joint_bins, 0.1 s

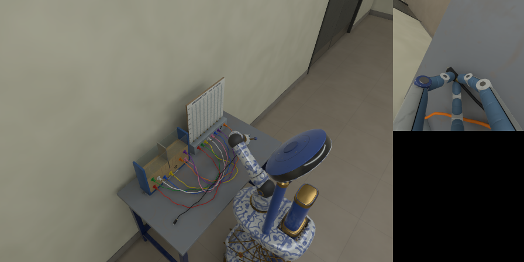R joints 8 54 -38 102 -41 6 -82, 461 -443 37, 9 -66 -74, -9 74 -67, 9, tips 0 -17 145, 5 3 147, -13 3 147. Torso joints 568. Base. Camera -256 951 1768, 47 -51 -72, -76 -65 -3

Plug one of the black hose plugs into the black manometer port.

126 124 123 134 120 112 121 13 128 128 128 128 128 128 128 128 128 128 128 128 128
